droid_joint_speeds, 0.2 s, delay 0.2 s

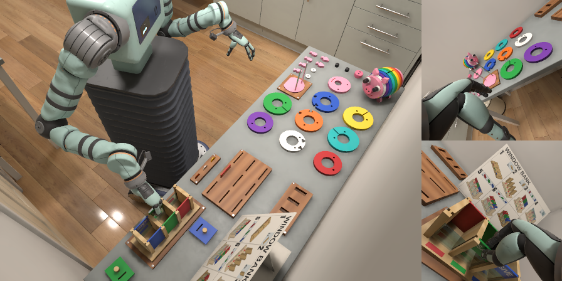R joints -32 27 23 125 38 -72 43, 242 -501 105, 3 -11 -99, 86 -50 8, 0, tips 13 31 104, 18 43 106, 4 45 106. L joints -8 6 -8 135 33 -106 41, 341 216 139, 0 0 -100, -100 0 0, 81, tips 13 10 103, 18 -89 104, 3 -90 105. Torso joints 340. Base. Camera 535 -814 1023, -18 54 -82, 96 28 -3

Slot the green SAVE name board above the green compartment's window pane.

[0.00, 0.00, 0.00, 0.00, 0.00, 0.00, 0.00, 0.95, -0.001, -0.009, -0.002, 0.001, 0.005, 0.002, 0.000, 0.006, 0.001, 0.00, 0.00, 0.00, 0.00, 0.00, 0.00, 0.00, 0.00, 0.000, 0.000, 0.000, 0.000, 0.000, 0.000, 0.000, 0.000, 0.000, 0.000, 0.000, 0.000, 0.00]
